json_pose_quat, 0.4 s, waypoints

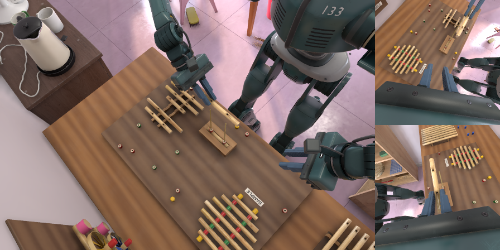R 421 -61 1061, 0 70 -72, 100 -1 -1, 13. L 431 213 1115, 17 -55 -82, -95 -30 0, 25. Base. Camera 679 217 1721, -21 -36 -91, -72 68 -10
{"right": {"position": [0.421, -0.061, 1.061], "rotation": [0.266, -0.659, -0.652, -0.264], "gripper": 0.013}, "left": {"position": [0.431, 0.213, 1.115], "rotation": [0.179, 0.769, -0.564, 0.244], "gripper": 0.025}, "base": [0.000, 0.000, 0.000]}

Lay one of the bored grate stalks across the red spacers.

{"right": {"position": [0.435, -0.052, 1.051], "rotation": [0.266, -0.659, -0.652, -0.265], "gripper": 0.000}}
